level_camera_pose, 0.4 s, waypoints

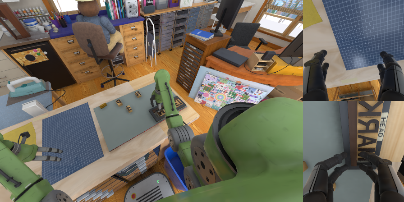R 39 636 455, -7 100 -4, 53 0 -85, 30, tips 18 -23 147, 18 23 146, -18 23 147, -18 -22 146. L -522 600 119, -1 100 1, 96 1 27, 126, tips 18 74 147, 18 -74 147, -18 -74 147, -18 74 147. Base. Head -26 51. Camera 696, 0 78 62, 100 0 0
R510659364493600496553500415030t500500500i500500500m500500500r500500500 L370650280499600501596501527126t500500500i500500500m500500500r500500500 B500500500 E500500

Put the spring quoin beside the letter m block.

R502651364490599496544501410049t500490499i500509500m500510500r500490500 E504500
